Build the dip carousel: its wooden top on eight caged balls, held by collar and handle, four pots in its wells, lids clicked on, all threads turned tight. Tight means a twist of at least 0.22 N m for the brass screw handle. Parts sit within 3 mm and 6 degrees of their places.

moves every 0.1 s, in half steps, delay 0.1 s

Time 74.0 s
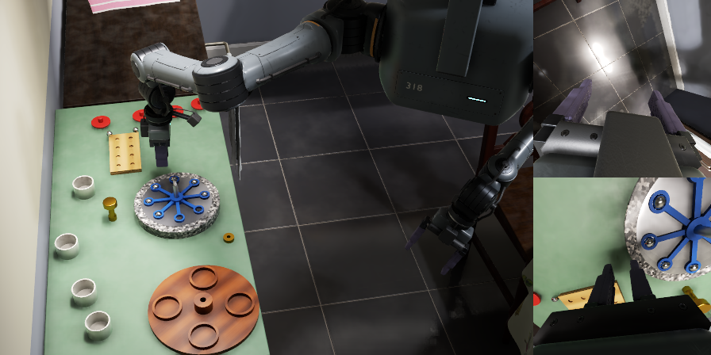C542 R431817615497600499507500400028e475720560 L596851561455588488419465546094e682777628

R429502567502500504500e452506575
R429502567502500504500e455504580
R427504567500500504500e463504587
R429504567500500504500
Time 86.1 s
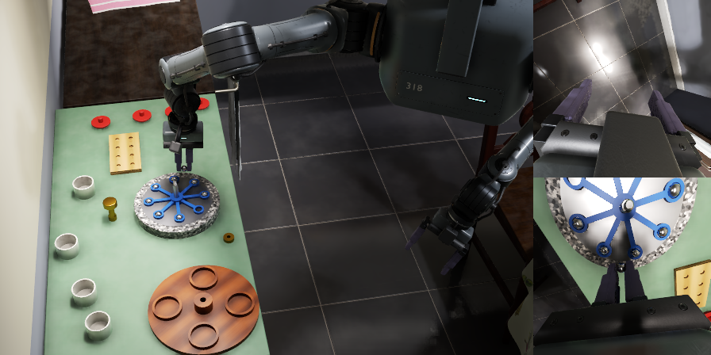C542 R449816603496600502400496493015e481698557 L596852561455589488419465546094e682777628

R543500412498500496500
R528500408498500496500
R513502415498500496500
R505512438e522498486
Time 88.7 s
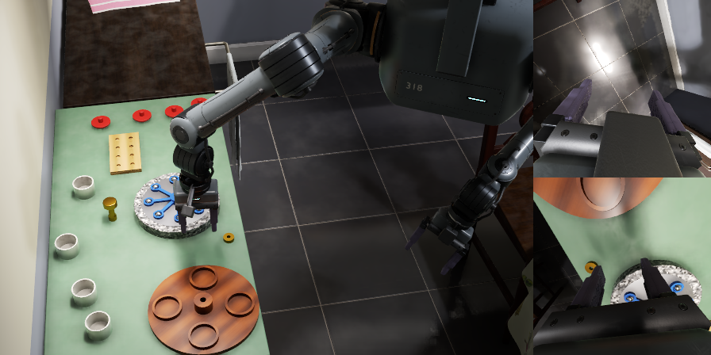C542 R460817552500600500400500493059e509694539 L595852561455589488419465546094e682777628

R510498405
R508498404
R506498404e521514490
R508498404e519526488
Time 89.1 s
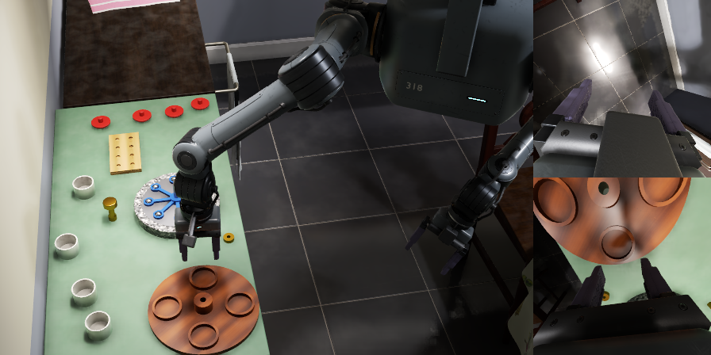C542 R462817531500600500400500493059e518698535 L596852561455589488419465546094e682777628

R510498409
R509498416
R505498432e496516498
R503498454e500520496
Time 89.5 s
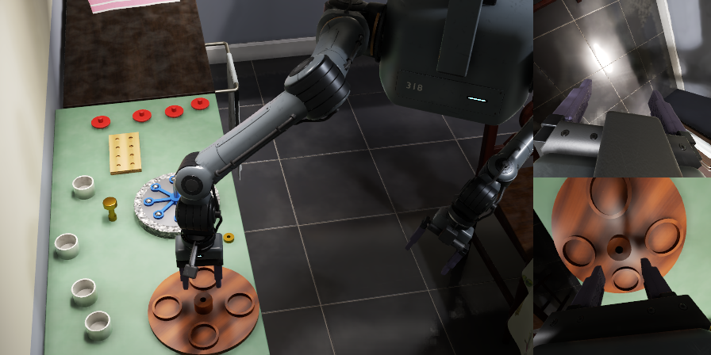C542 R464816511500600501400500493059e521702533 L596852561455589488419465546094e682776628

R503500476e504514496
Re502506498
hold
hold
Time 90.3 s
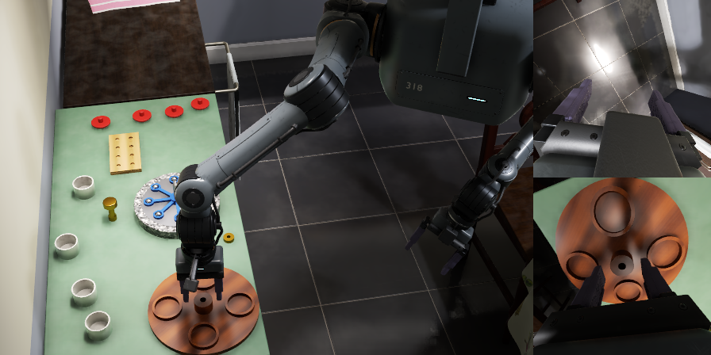C542 R464821507500600500400500493059e520708532 L596852561455589488419465546094e682777628

R500538500e500536496
R500526500e504534496
R500514500
hold
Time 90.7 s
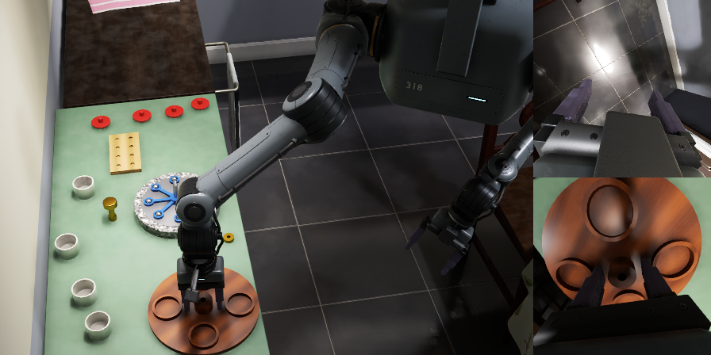C542 R464828507500600500400500493059e520714531 L596852561455589488419465546094e682776628

hold
R500500500500500500460
R500500500500500498460
R500500500500500498460
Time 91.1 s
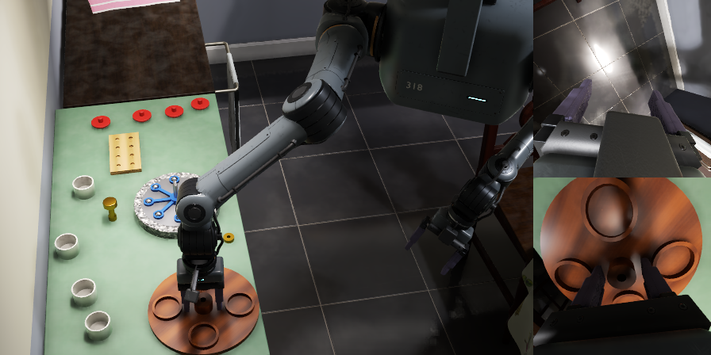C542 R464828507500600500400500493059e520714531 L596852561455589488419465546094e682776628

hold
R502500500500500502460
R500500500500500502490
R500496500500500500490
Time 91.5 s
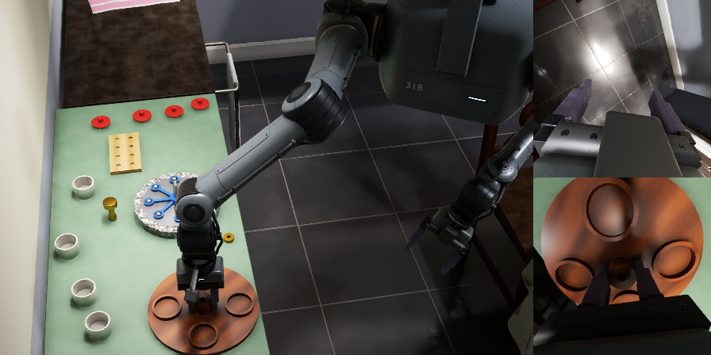C542 R464828507500600500400500493040e520714531 L595852561455589488419465546094e682776628

R500480500500500500490
R498458500
R495434510500506500500
R491420527500512500500
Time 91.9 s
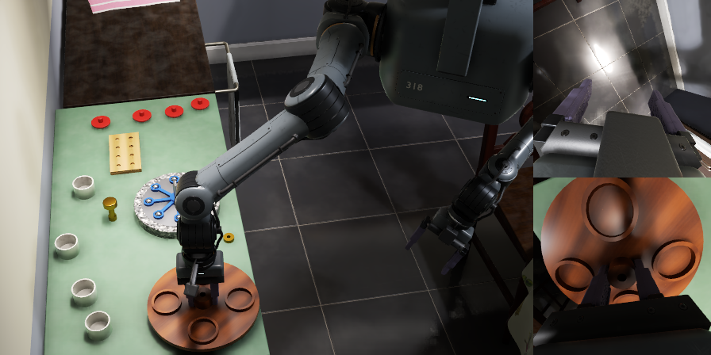C542 R464822507500600500400500494040e521712531 L596852561455589488419465546094e682776628

R484428555500516500500
R480446578500520500500
R476464590500522500500e491464511
R476474594502522500500e483470512
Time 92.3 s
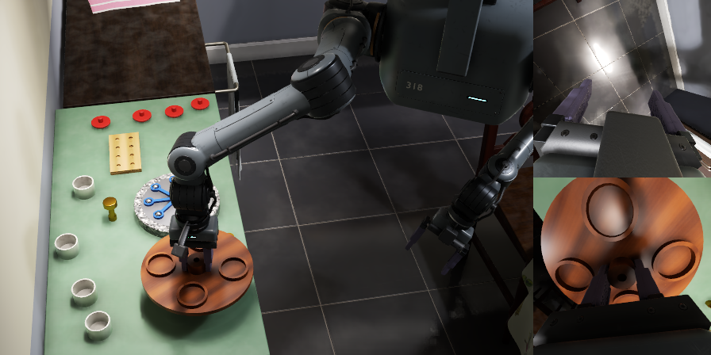C542 R461808521500600499400500507040e524701532 L596852561455589488419465546094e682776628

R476478596502524500500
R474478594500524500500
R474480596500526500500
R474478598500526500500
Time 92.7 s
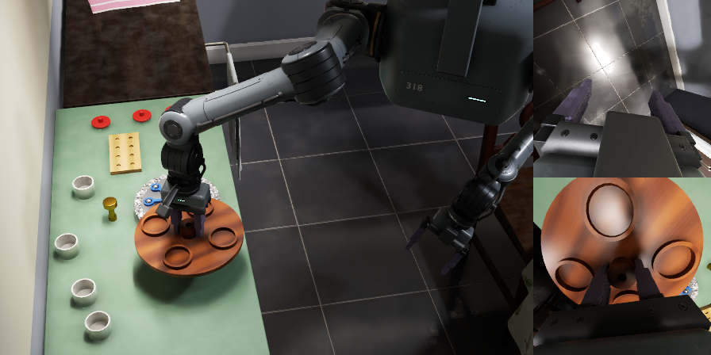C542 R455803542500600500403500525040e519695535 L596852561455589488419465546094e682777628

R474478596500524500500
R474480596502524500500
R476480596502522500500
R476480594500520500500e448484531
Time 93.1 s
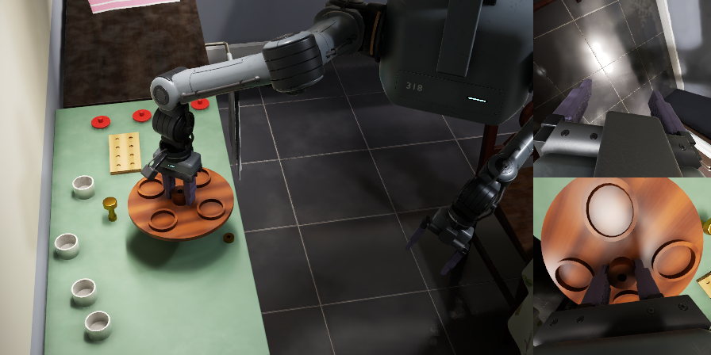C542 R449798566500600500411500545040e508692540 L596852561455589488419465546094e682777628

R476486592500520500500e444488536
R477496586500516500500e446498533
R484514557500510500500e457512522
R493526527e473520511
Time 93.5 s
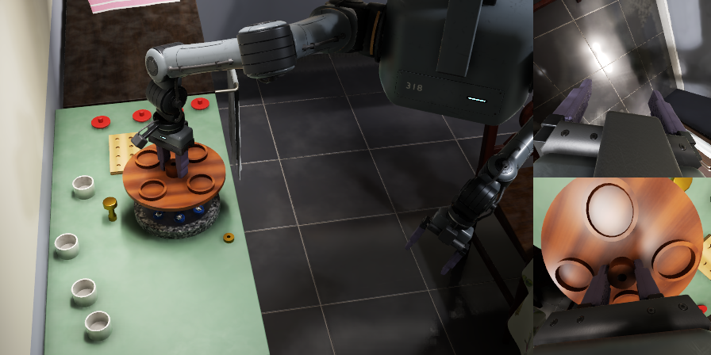C542 R444798584500600499417500556040e496691547 L595851561455589488419465546094e682776628

R499520508502502500500e490514503
hold
R498498500500500500500
hold
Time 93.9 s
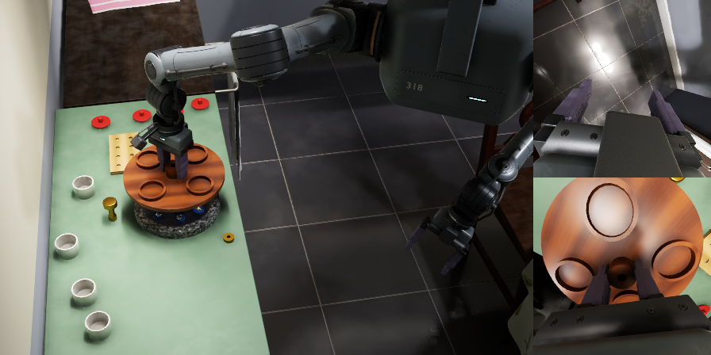C542 R444801585500600500417500556040e495693547 L596851561455589488419465546094e682776628

R500500500
R500510498
R500522500
R500524500
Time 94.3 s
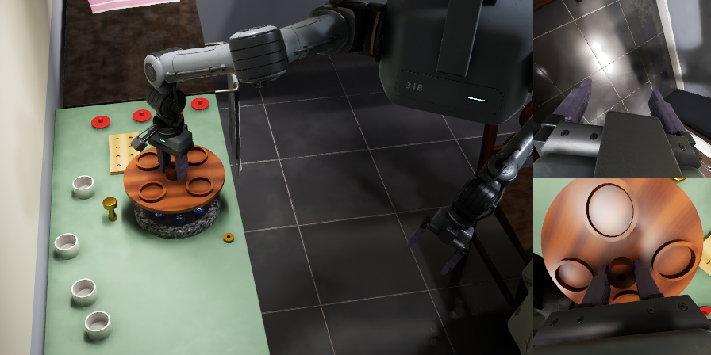C542 R444803585500600500417500556040e494694547 L596852561455589488419465546094e682776628

R500522500
R500518500
R500518500
R498524500
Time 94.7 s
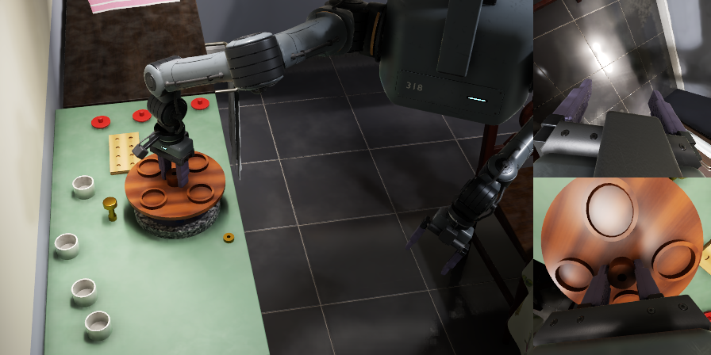C542 R444809585500600500417500556040e492698547 L596852561455589488419465546094e682776628

R498530500
R500528500
R500524500
R500516500
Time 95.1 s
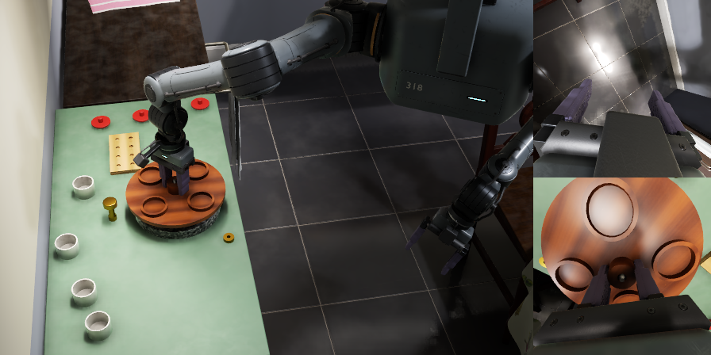C542 R444816585500600500417500556040e491703547 L596852561455589488419465546094e682776628

R500512500500500500512
hold
hold
hold
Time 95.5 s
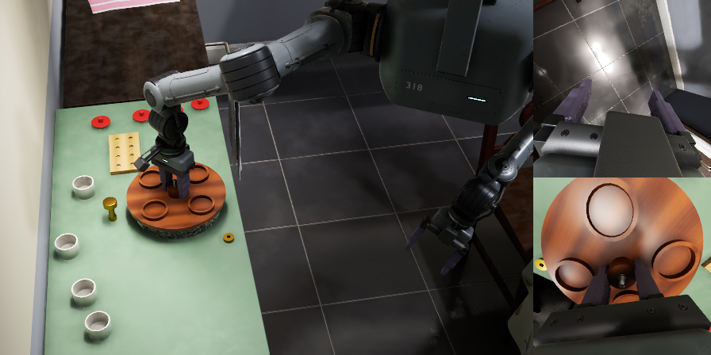C542 R444817585500600500417500556040e490704547 L596852561455589488419465546094e682776628

hold
hold
R500498500
R500482500
R500462500
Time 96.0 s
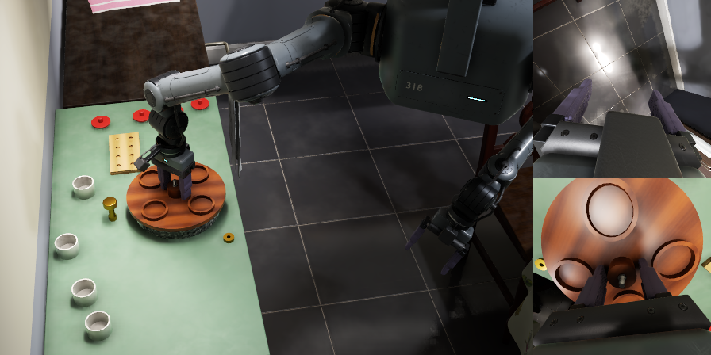C542 R444817585500600500417500556052e490704547 L596852561455589488419465546094e682776628

R498440498
R502426496500500500489
R524432480e543446489
R546452463
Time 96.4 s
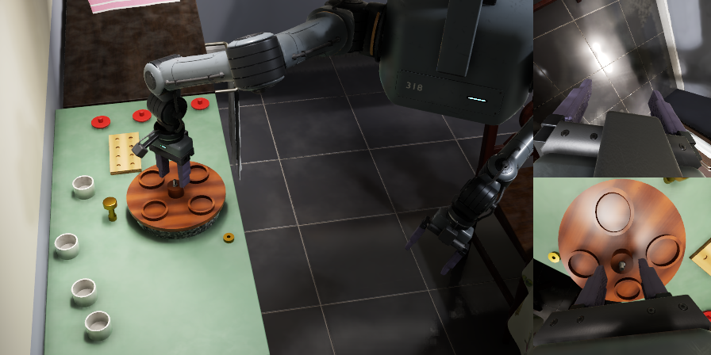C542 R444803584499600500417500556052e497693546 L595852561455589488419465546094e682777628

R562488450
R568516443
R571530441
R568536443
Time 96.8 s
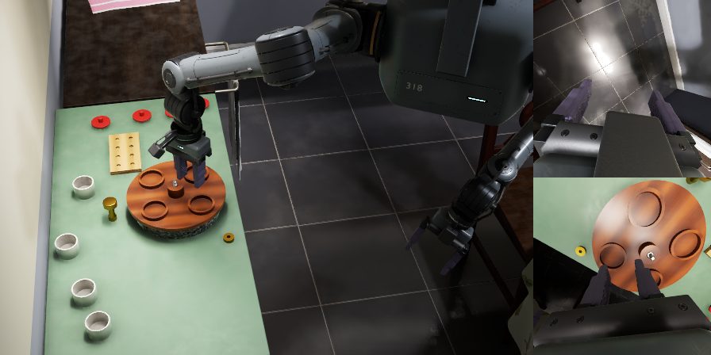C542 R456800575500600500417500556041e509691540 L596852561455589488419465546094e682777628

R566540445
R564546448e557518478
R548558461
R531568473
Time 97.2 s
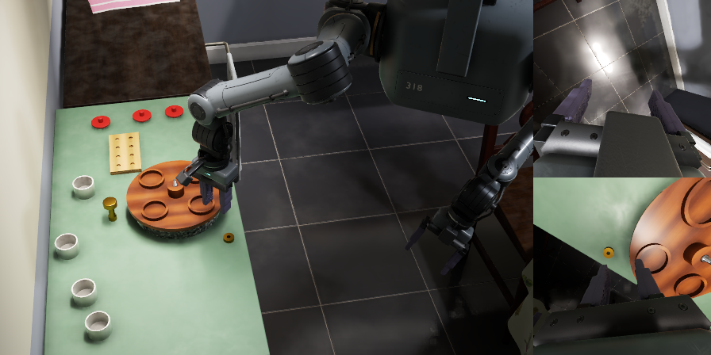C542 R471810562500600500417500556041e523695534 L596852561455589488419465546094e682776628

R515560488
R504542496
R500522500
hold
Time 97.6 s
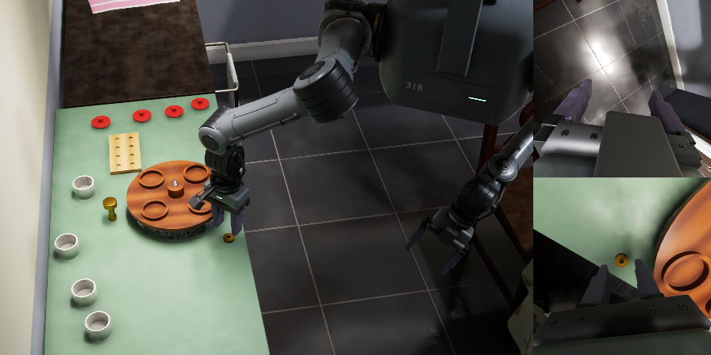C542 R476822559500600500417500556041e525704531 L596852561455589488419465546094e682776628

R500500500
R500500500
R500502500
R500516500
R502530500
